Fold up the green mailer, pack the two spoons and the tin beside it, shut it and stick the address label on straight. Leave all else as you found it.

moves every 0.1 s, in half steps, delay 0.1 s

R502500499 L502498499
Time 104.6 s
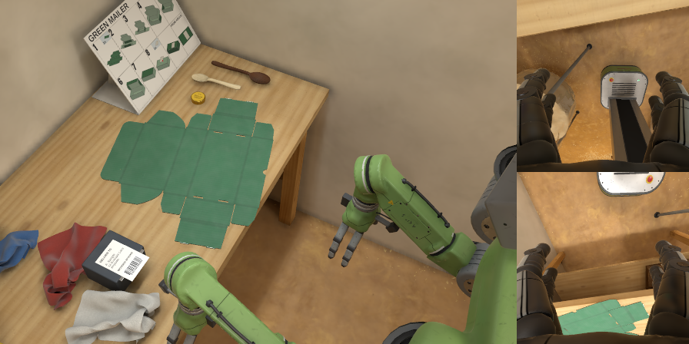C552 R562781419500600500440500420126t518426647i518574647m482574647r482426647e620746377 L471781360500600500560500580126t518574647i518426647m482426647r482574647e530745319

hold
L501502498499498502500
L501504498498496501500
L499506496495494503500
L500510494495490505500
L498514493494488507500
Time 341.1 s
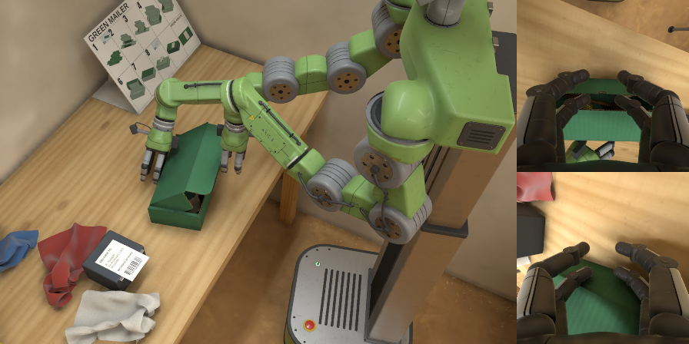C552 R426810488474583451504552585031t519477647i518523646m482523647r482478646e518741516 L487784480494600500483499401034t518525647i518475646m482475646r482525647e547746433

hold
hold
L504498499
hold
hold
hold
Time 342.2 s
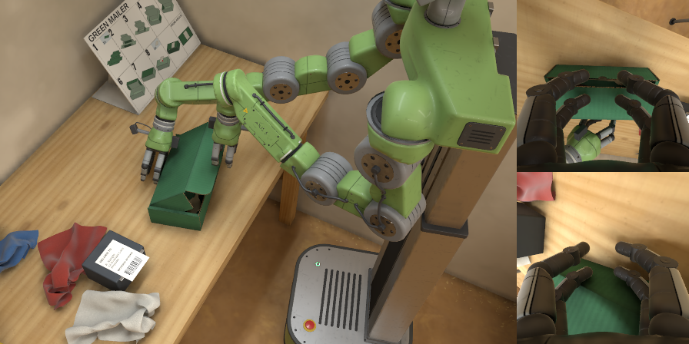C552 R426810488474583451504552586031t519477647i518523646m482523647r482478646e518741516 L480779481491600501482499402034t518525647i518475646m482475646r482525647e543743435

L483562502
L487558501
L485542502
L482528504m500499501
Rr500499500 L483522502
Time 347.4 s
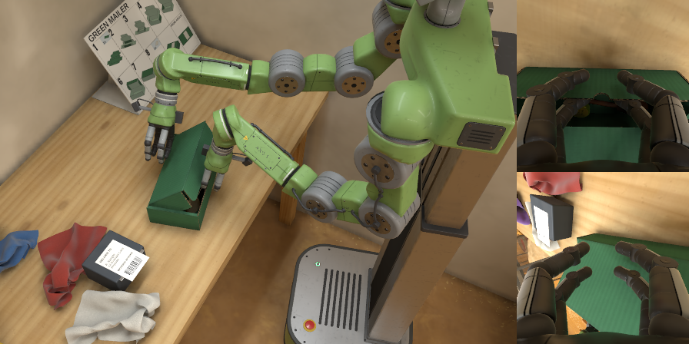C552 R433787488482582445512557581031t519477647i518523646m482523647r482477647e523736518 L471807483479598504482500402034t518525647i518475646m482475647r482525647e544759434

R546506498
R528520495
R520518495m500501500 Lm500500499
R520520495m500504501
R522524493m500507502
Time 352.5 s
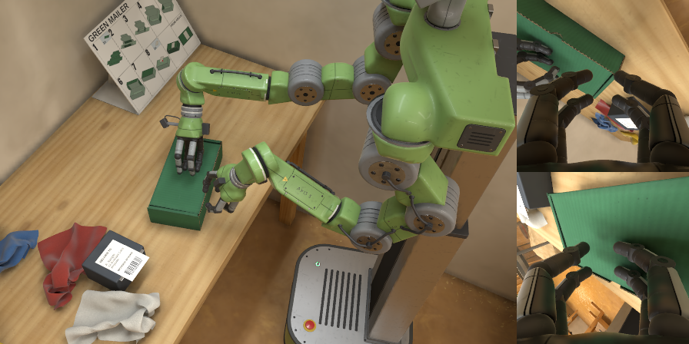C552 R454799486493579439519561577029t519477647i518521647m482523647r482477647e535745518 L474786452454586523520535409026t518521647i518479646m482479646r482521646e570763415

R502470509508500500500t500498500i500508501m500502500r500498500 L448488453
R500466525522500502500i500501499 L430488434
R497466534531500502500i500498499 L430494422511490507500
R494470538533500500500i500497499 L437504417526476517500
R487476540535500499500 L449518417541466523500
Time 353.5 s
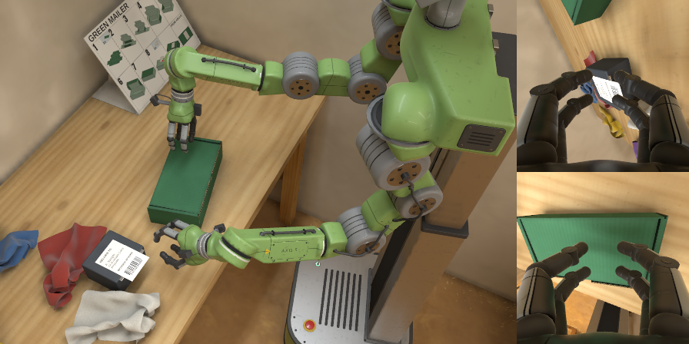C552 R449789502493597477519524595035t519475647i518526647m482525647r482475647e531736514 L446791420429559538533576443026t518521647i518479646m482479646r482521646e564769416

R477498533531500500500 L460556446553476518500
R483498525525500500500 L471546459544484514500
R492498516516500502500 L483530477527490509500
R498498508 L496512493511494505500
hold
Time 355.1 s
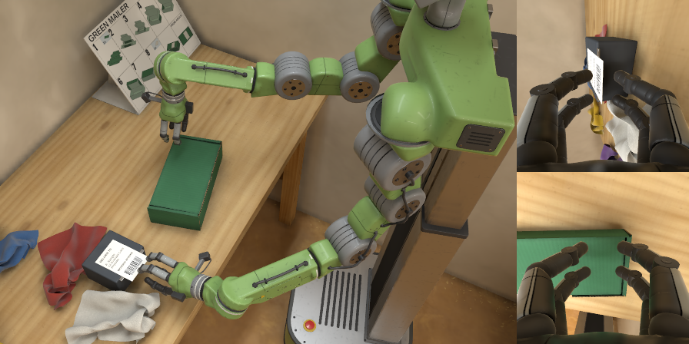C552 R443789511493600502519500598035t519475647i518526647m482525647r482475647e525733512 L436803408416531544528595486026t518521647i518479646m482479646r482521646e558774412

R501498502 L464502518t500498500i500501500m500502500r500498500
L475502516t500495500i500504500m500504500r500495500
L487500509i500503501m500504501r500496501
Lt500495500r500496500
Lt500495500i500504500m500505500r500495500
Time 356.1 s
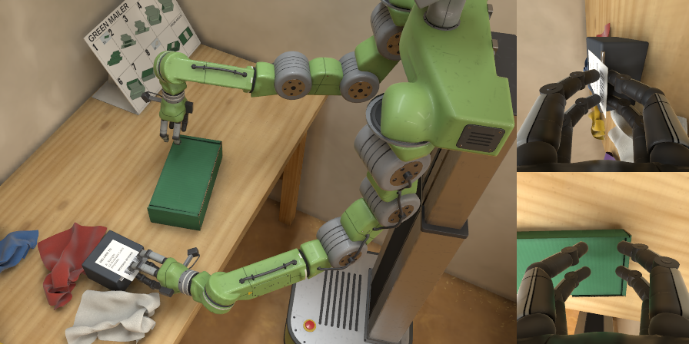C552 R443789511493600502519500598035t519475647i518526647m482525647r482475647e525733512 L428804411416531543528595486004t518509646i518489647m482491647r482510647e553773411

Li500505500r500495500
Lt500498499i500504498m500505498r500496498
Lt500494496i500510495m500511494r500490495
Lt500490494i500515491m500517490r500485491
Lt500489494i500515492m500517491r500484492
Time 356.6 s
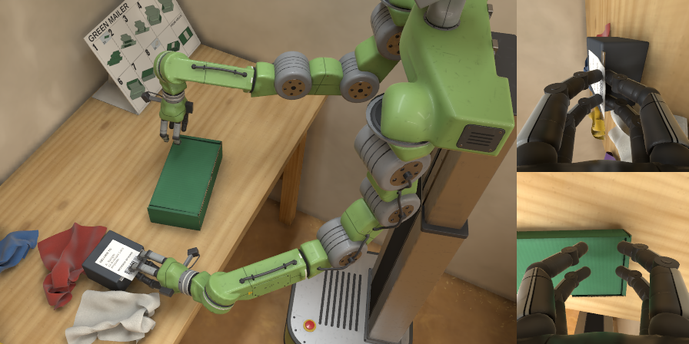C552 R443789511493600502519500598035t519475647i518526647m482525647r482475647e525733512 L428804411415531543528595486000t518506647i518492647m482493647r482507647e553773411

hold
Lt500490495r500486493
hold
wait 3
L511492497
L518480494
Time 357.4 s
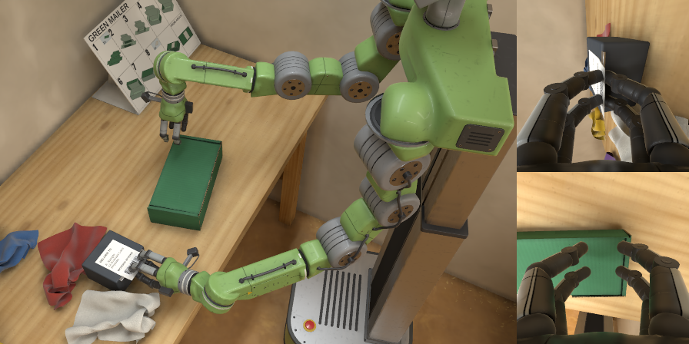C552 R443789511493600501519500598035t519475647i518526647m482525647r482475647e525733512 L428804411415531543527595486000t518505646i518493646m482494646r482506646e553773411

L523460492
L519436492
L511414497
L504404499
L500432500
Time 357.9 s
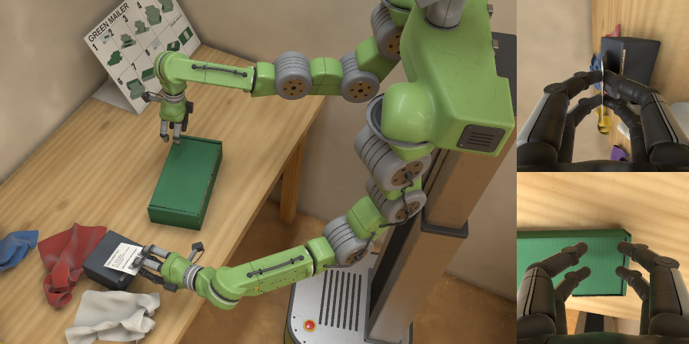C552 R444789511493600502519500598035t519475647i518526647m482525647r482475647e525733512 L432792409415531543528595486000t518505645i518493646m482494646r482506646e556772412

hold
hold
L502498501
hold
hold
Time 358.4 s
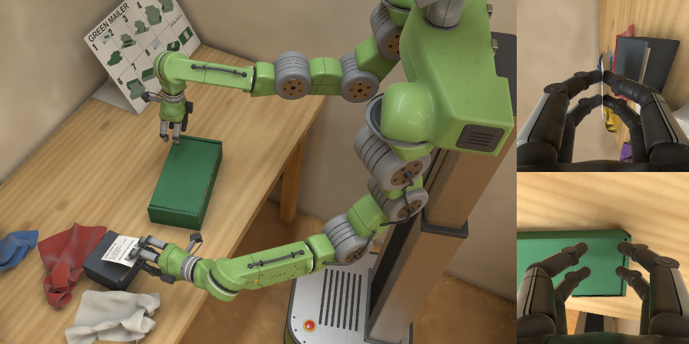C552 R443789511493600502519500598035t519475647i518526647m482525647r482475647e525733512 L431784409416531543528595486000t518505645i518493646m482494646r482506646e556770412

hold
L503496503
hold
hold
L502498501
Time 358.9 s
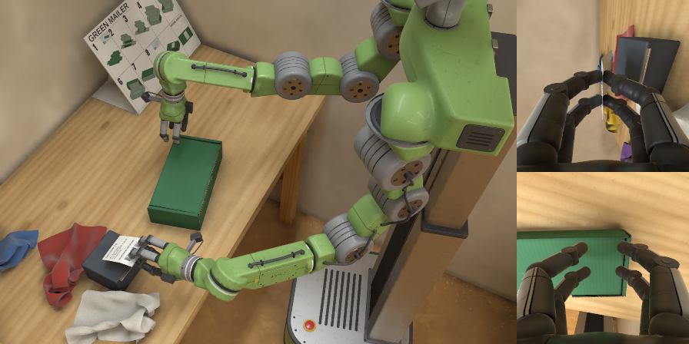C552 R443789511493600501519500598035t519475647i518526647m482525647r482475647e525733512 L432783409416531543528595486000t518505645i518493646m482494646r482506646e556770412

hold
L501496513
L501492535500496500500
L500488562500494500500
L500486587500492500500
L500488601500490500500
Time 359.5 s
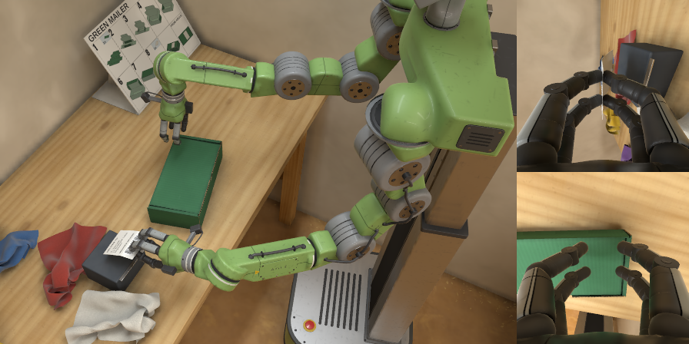C552 R443789511493600502519500598035t519475647i518526647m482525647r482475647e525733512 L431782416415531542528595486000t518505645i518493646m482494646r482506646e558770414

L501492606500490500500
L508498605500490500500
L514500605500490500500
L523504603499492502500
L532504599499492502500
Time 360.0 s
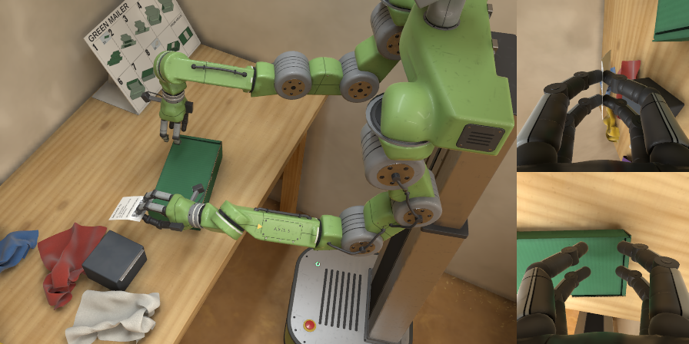C552 R443789511493600502519500598035t519475647i518526647m482525647r482475647e525733512 L432781442411532533530595489000t518505645i518493646m482494646r482506646e564769416

L543508596500492500500
L550508594500490500500
L555512589502490501500
L561514584501492502500
L564516581499492502500
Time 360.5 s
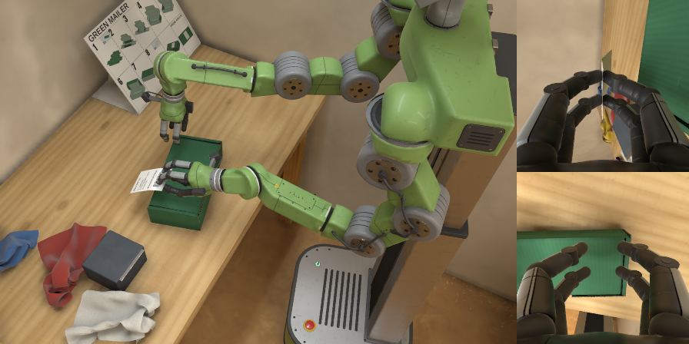C552 R443789511493600502519500598035t519475647i518526647m482525647r482475647e525733512 L443784467409532526531595491000t518505645i518493646m482494646r482506646e569768415

L567518577500490500500
L563516566502490501500
L551512551502492501500
L533506531
hold
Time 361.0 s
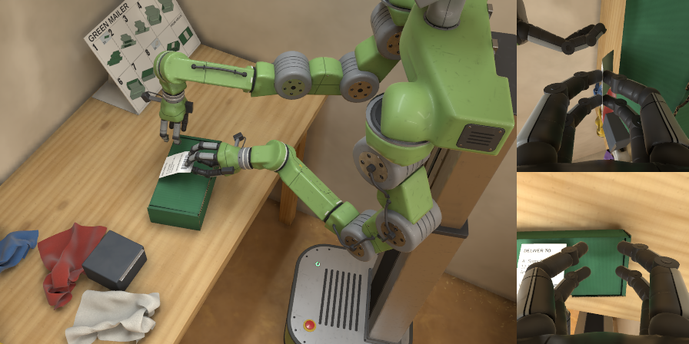C552 R443789511493600501519500598035t519475647i518526647m482525647r482475647e525733512 L459788485407531519530595494000t518505645i518493646m482494646r482505646e568771415

L506500502
hold
hold
hold
L500500500
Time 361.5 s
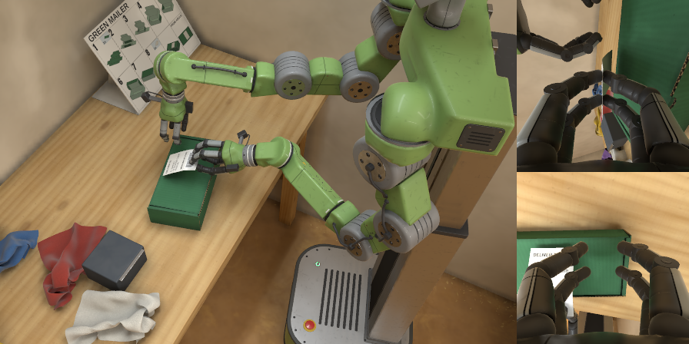C552 R443789511493600501519500598035t519475647i518526647m482525647r482475647e525733512 L460788486407531518531595494000t518505645i518493646m482494646r482505646e568771415

hold
hold
L502500499
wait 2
R486506465501500498500 L502510501m500517491
R471514430499500496500e457482468 L502520499e499500502
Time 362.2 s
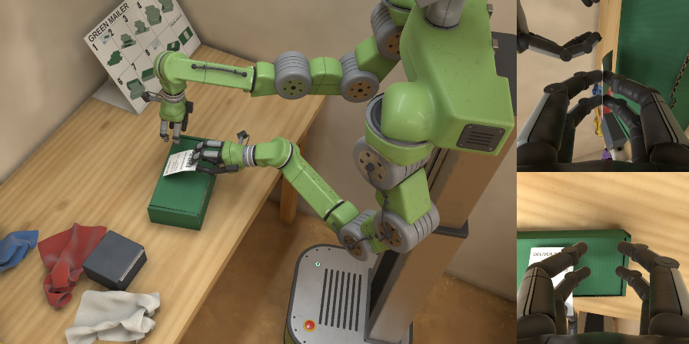C552 R443789511493600501519500598035t519475647i518526647m482525647r482475647e525733512 L460789486407531519531595494000t518505645i518493646m482494646r482505646e568772415

R466522408 L503524497
R472528410 L503520497
R483530431 L509518498
R494528461 L513516499
R500526484 L510510501
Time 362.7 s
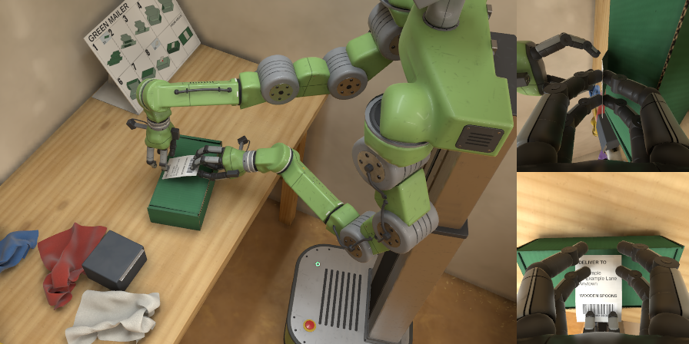C552 R436796491495600501519499598035t519475647i518526647m482525647r482475647e516729503 L461795486407531518531595494000t518505645i518493646m482494646r482506646e568772414

R503524497
R502520501 L499502502
R501518502 L496502501
R502512501
R504510501
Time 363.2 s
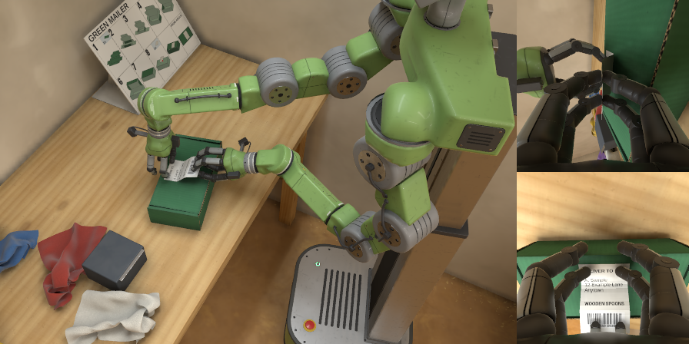C552 R435801490495600501519500598035t519475647i518526647m482525646r482475647e515730501 L461796486407531519530595494000t518505645i518493646m482494646r482505646e568772414

hold
L500500500
hold
hold
L502496501t500495498i500507497m500509496r500493497
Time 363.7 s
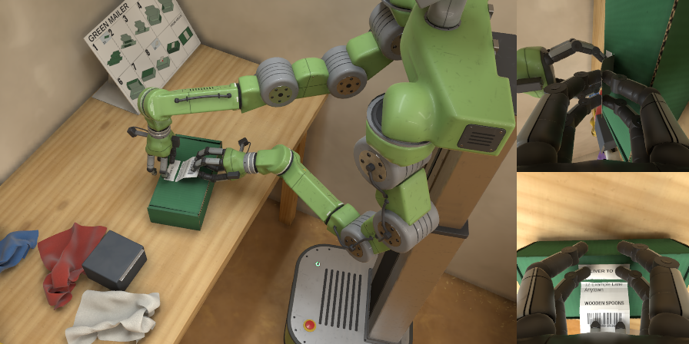C552 R435801490495600501519500598035t519475647i518526647m482525646r482475646e515730502 L461796486407531519530595494000t518505645i518493646m482494646r482505646e568772415

L502494499t500499500i500501500m500501500r500499500
L502492499t500501500i500499500m500499500r500501500
Rm500501501 L507492498t500502500i500498500m500498500r500501500
L519492497t500502499i500498499m500498499r500502499
L534492495t500502499i500497500m500497500r500502499
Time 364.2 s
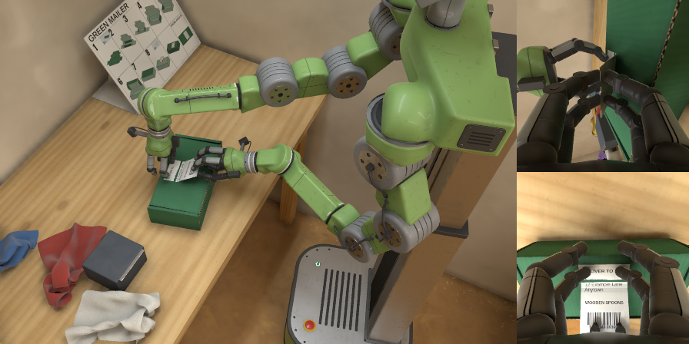C552 R435801490495600501519500598035t519475647i518526647m482524646r482475646e515730502 L462795486407531518531595494001t518508647i518492646m482493647r482509647e568772414

Rm500502501 L550490492t500505499i500494500m500492500r500505499
L556490490t500506499r500506499
L556486490498500493500t500507500r500507500
L556478492496500484500t500505500i500498500r500505500
L560466491495500478500
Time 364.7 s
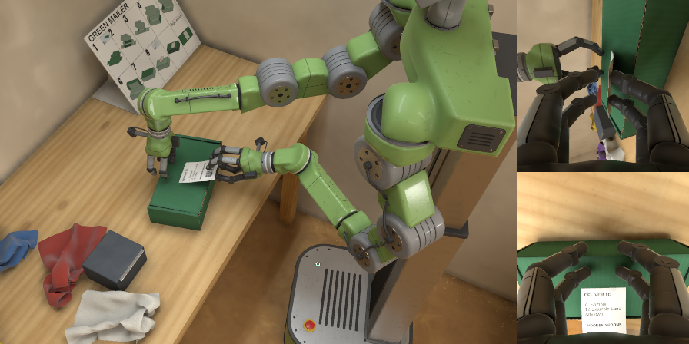C552 R435801490495600501519500598035t519475647i518526647m482525646r482475646e515730502 L473793483407533518532595494013t518515646i518486646m482485646r482515646e572771407

L560458491496500476500t500499500i500504499m500505499r500496499
L541470494496500482500t500493498i500510496m500511496r500489496
L517488498t500488496i500516494m500517493r500483494
Lm500513494r500487495
Lt500494499i500507498m500507498r500494499
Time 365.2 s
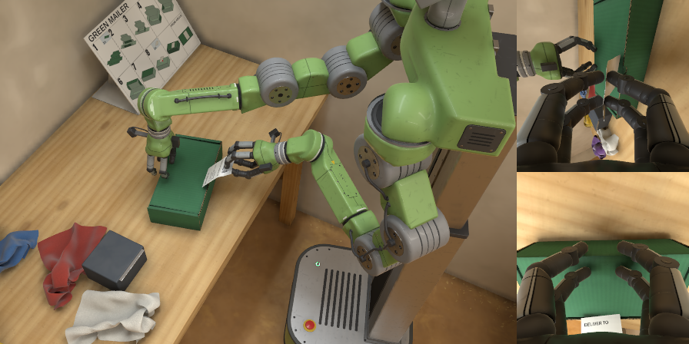C552 R435801490494600501519500598035t519475647i518526647m482525646r482475646e515730502 L484786481413547517546588491002t518511644i518494643m482494643r482509643e573767403

Lt500499501i500501501m500503500r500499501
Lt500501501i500498501m500500501r500501501
R504498501 Lt500498499i500503499m500504498r500497499
R506482502 Lt500495498i500507496m500508496r500493497
R506460508 L489498503501500504500r500492497
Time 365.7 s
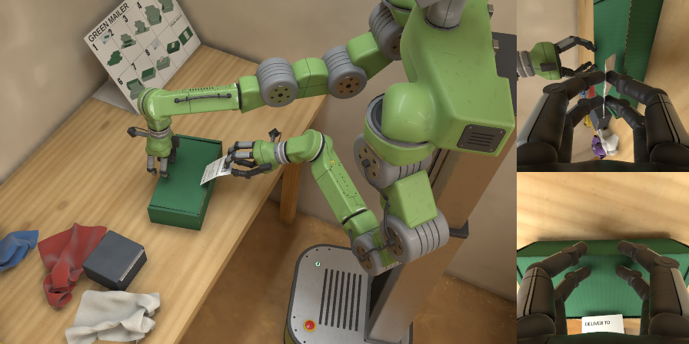C552 R436801490495600501519500598035t519475647i518526647m482525647r482475647e515730502 L484786481413547517546588491000t518510645i518495643m482495644r482509644e573767403

R509442521m500500499 L465498507503500511500t500493498i500509497m500510496r500490497
R510448523 L441500512504500518500m500511495r500491497
R508472517m500499500 L426506516503500519500
L421512517502500517500i500509495
L428514514503500513500
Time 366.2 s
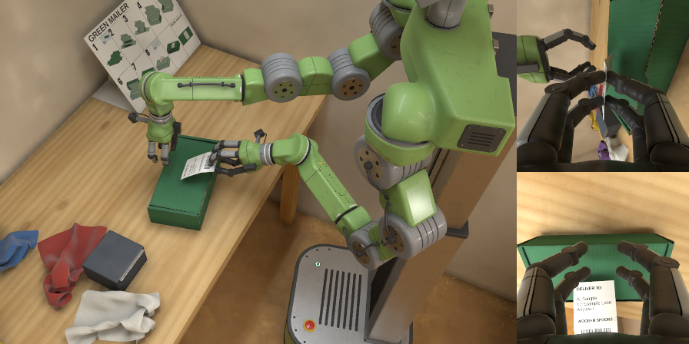C552 R437791493494600501519500598035t519475647i518526647m482526647r482475647e517728503 L471787484409536518535593493000t518509645i518497644m482496644r482508645e572769408

L446510509502500509500
L470506505
L487502503
hold
hold
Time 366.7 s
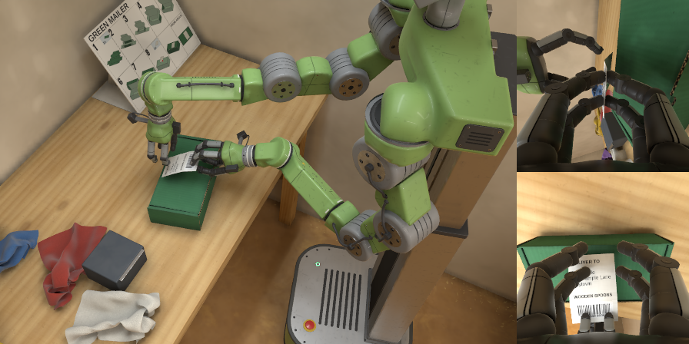C552 R437791493495600501519500598035t519475647i518526647m482525647r482475647e517728504 L460789486407531518531595494000t518509645i518497643m482496644r482508645e568771415

hold
hold
R504504491 L502508501504504501500
R505508483 L502514499508506500500
R507516479 L505518497
R506520483 L507516498
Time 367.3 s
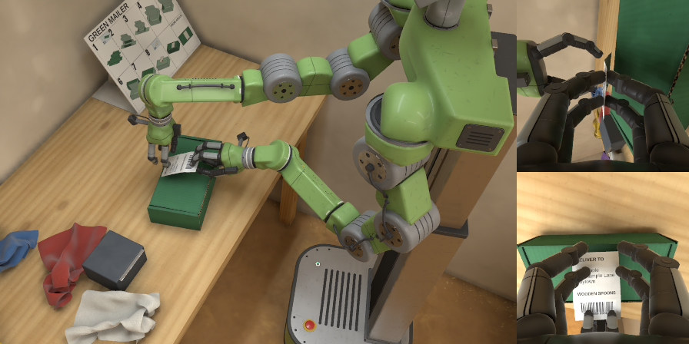C552 R437792492495600501519500598035t519475647i518526647m482525647r482475647e517728503 L460790486407531520531595495000t518509645i518497643m482496644r482508645e568772414

R509524490 L508516500m500511494r500492497
R507522498 L506514500
R506524500e500518500 L502508501498500491500
R506524502e498520499 L499502502496502484500
R504522501 L495498503496502482500e488494513
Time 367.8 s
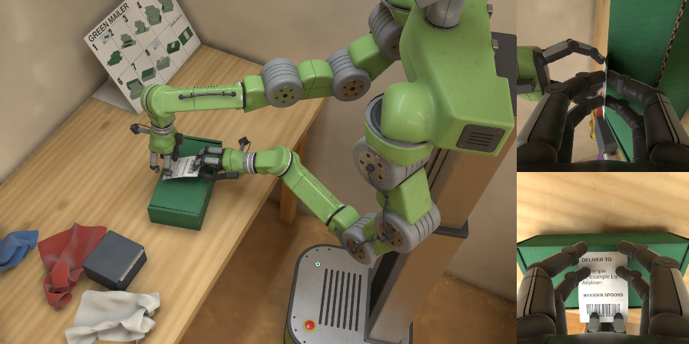C552 R438798489495600501519500598035t519475647i518526647m482525647r482475647e518731502 L461794486408533522533594496000t518509645i518497643m482496644r482508645e569772413

R502520501 L494500500496500482500
R502514499 L496496501497500489500
R504512499
hold
R504512501
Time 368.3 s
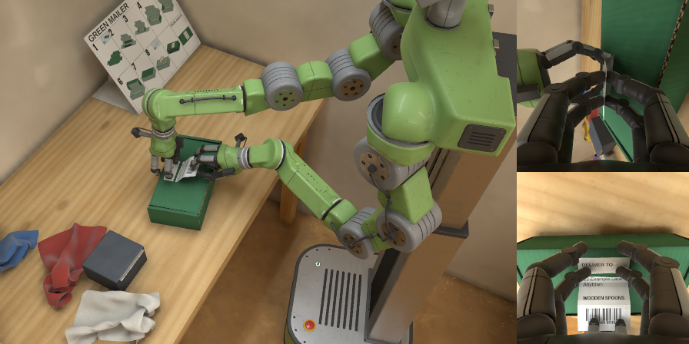C552 R438801489494600501519500598035t519475647i518526647m482525647r482475646e517733502 L460794486413543521543590493000t518509645i518497643m482496644r482508645e567771416

hold
hold
Lt500497499i500505498m500506497r500496499
Lt500499500i500501500m500501500r500499500
Lt500501500i500499500m500499500r500501500
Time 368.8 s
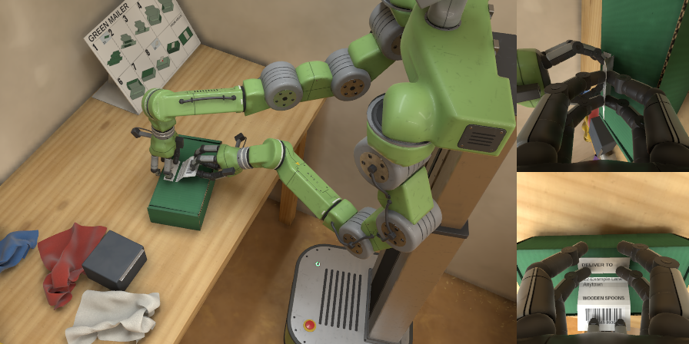C552 R438801489495600501519500598035t519475647i518526647m482525646r482475646e517733502 L460794486413544521543590493000t518509645i518497643m482496644r482508645e567771416

Lt500502500i500498500m500498500r500502500
Lt500503500i500498500m500498500r500503500
Lt500503500i500497500m500497500r500503500
Lt500511500i500488501m500488501r500511500
Rm500499501 Lt500514501i500485502m500486502r500515501
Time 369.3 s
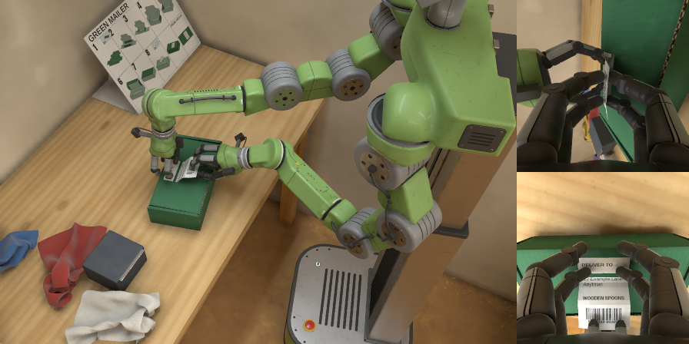C552 R438801489495600501519500598035t519475647i518526647m482525646r482475646e517733502 L460794486413544521543590493001t518511645i518494644m482494644r482510645e567771416

Lt500515501i500486502m500487502r500515501
Lt500511501r500512501
Li500496501m500496501r500508501
Lt500496499i500506499m500507499r500494499
Lt500482495i500521493m500521492r500476493
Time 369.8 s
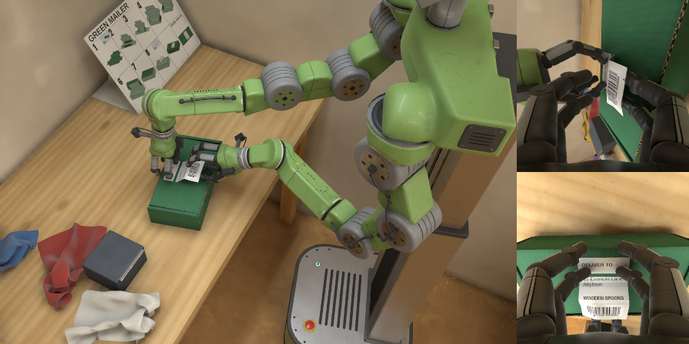C552 R438801489495600501519500598035t519475647i518526647m482525646r482475646e517733502 L460794486413544521543590493035t518530646i518479646m482479646r482528646e567771416

Lt500477493i500527489m500527488r500469489
Lt500488497i500515494m500514494r500483494
Rr500500501 Lt500498501i500503500m500503500r500495499
Lt500501502i500497503m500500503r500498501
Lt500502502i500497503m500499503r500500502
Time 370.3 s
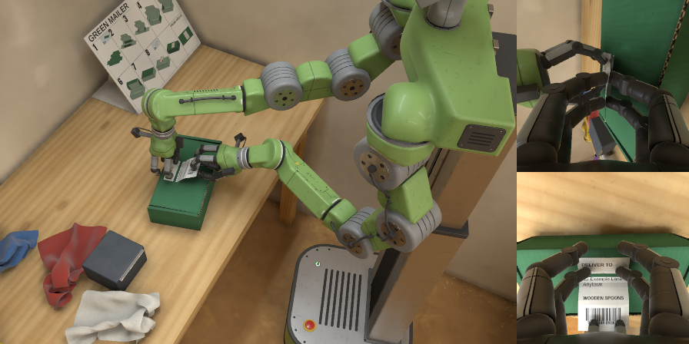C552 R438801489495600501519500598035t519475647i518526647m482525646r482475646e517733502 L460794486413544521543590493000t518512642i518498640m482497640r482510642e567771416

Lt500503502i500495503m500497502r500502502
L498498501499500496500t500501501i500498501m500499500r500501501
L493494502498500491500t500499499i500502498m500501498r500500499
Rr500499501 L493492502499500489500
Lt500499499i500502498m500500499r500500499
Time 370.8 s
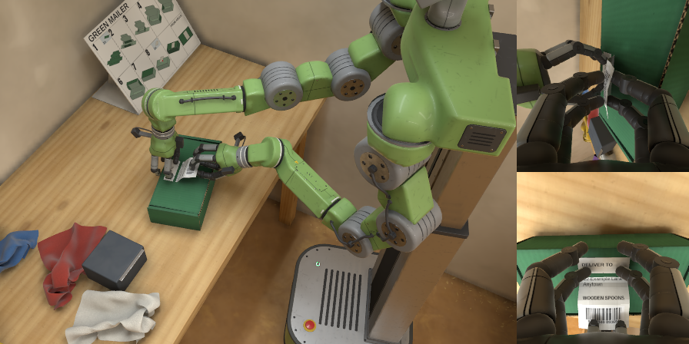C552 R438801489495600501519500598035t519475647i518526647m482525647r482475647e517733502 L459794486414546521546589493003t518514645i518495642m482495642r482511644e566770417

Lt500501500i500499500m500499500r500501500
Lt500503500i500497500m500498500r500502500
Lt500512501i500485503m500486503r500511501
Lt500521502i500477504m500477504r500522502
Lt500526502i500476505m500476504r500527502
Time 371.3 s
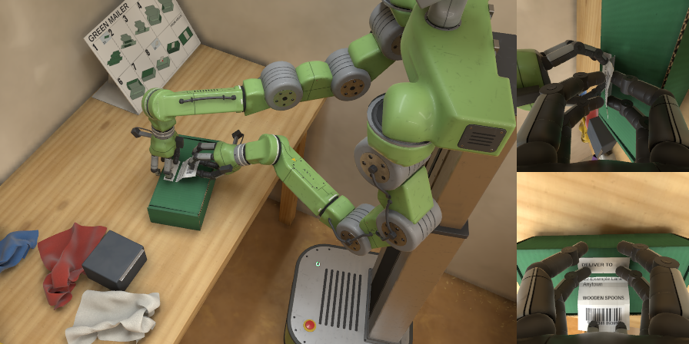C552 R438801489495600501519500598035t519475647i518526647m482525647r482475647e517733502 L459793486415549521548587492008t518517644i518493641m482493642r482514644e565770418

Lt500523501i500482503m500482503r500525501
Lt500516500r500518501
Lt500505500i500501500m500501500r500506500
Lt500485499i500517496m500517496r500481498
Lt500469495i500534488m500534488r500460490
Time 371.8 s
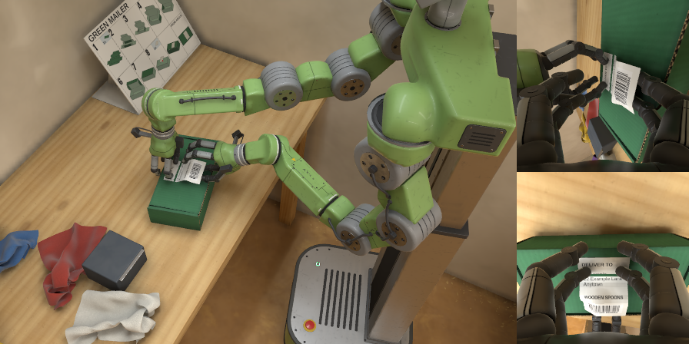C552 R438801489495600501519500598035t519475647i518526647m482525647r482475647e517733502 L459793486415548521548587492062t518547646i518469646m482468646r482543646e565770418

Lt500459488i500544477m500544477r500448479
Lt500476493i500528486m500528486r500466487
Lt500489498i500513497m500513497r500482493
Lt500498502i500501505m500503503r500491499
Rm500499500 Lt500503503i500495507m500497505r500498502
